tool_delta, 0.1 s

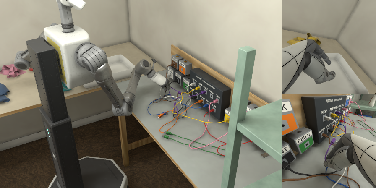R 138 1038 1786, 41 85 34, 65 0 -76, 0, tips 17 45 135, 19 56 136, 7 48 68, -11 47 60. L -364 936 2120, 82 51 27, 31 0 -95, 13, tips 15 -30 134, 16 -71 135, 7 -47 80, -11 -43 71. Base. Camera 1916, -2 52 86, 100 4 0

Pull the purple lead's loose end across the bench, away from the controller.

R504485484510499486501t503523491i503478491m500500500r500499500 L500500500500500500501t500500500i500501500m499500500r500500499 B500500500
